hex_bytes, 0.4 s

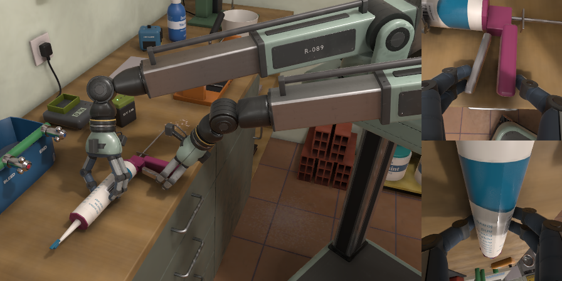R -250 673 729, -1 89 -46, 93 -16 -34, 41, tips 0 -29 145, 12 29 146, -12 29 146. L -100 671 800, -54 82 20, 35 0 94, 60, tips 0 39 145, 12 -36 146, -12 -40 147. Camera 703, 0 58 81, 100 -1 0

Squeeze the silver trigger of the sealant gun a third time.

800800800800800800CBE8008008008008008008008008008147A380C7BD8058656238008D080D80071580C80073A810
